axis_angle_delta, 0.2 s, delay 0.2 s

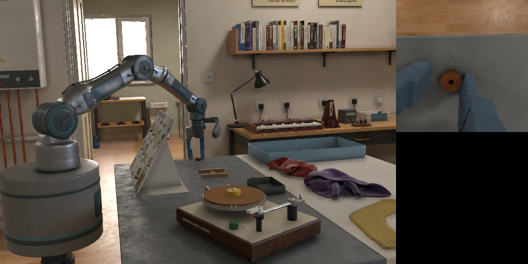R 620 397 20, 6 -2 -100, 97 -25 6, 39. Base. Camera 302 -1504 460, 16 97 -16, 99 -16 -3

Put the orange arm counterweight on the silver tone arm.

position: 0.1 0.0 -0.7; rotation: 0.70 -0.70 -0.14 0.1
base: 0.0 0.0 0.0
